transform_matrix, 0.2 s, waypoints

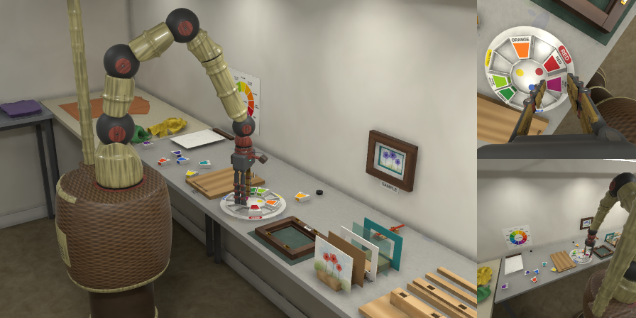R 473 -81 893, 1 0 -100, -80 -60 -1, 47. Base. Camera -385 -1808 1846, 40 83 -38, 90 -44 0
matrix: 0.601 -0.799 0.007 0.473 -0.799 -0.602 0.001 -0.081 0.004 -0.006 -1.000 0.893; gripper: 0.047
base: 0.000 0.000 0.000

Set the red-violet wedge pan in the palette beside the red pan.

matrix: 0.601 -0.799 0.007 0.473 -0.799 -0.602 0.001 -0.083 0.004 -0.006 -1.000 0.887; gripper: 0.041
